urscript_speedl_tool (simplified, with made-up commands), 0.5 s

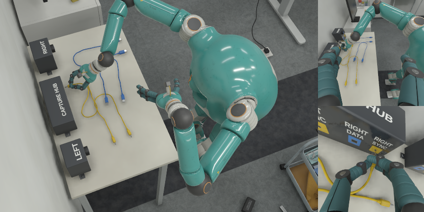R -358 1575 963, -72 68 -17, -56 -40 73, 0, tips 0 -6 145, 12 -1 143, -12 15 147. L 38 1238 761, -33 47 82, 94 7 33, 126, tips 0 75 145, 12 -74 147, -12 -74 147. Base. Camera 1621, 3 88 48, 100 -3 0

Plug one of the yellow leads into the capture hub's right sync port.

right: speedl(in_tool([0.020, 0.006, 0.025, 0.00, 0.00, 0.00]), a=5)
right: rq_move(255)
right: set_thumb([0.000, 0.006, -0.003])
right: set_index([0.000, -0.006, -0.003])
right: set_middle([0.000, -0.006, -0.004])
left: speedl(in_tool([0.000, 0.000, 0.000, 0.00, 0.00, 0.00]), a=5)
left: rq_move(0)
left: set_thumb([0.000, 0.000, 0.000])
left: set_index([0.000, 0.000, 0.000])
left: set_middle([0.000, 0.000, 0.000])
set_base([0.000, 0.000, 0.000])
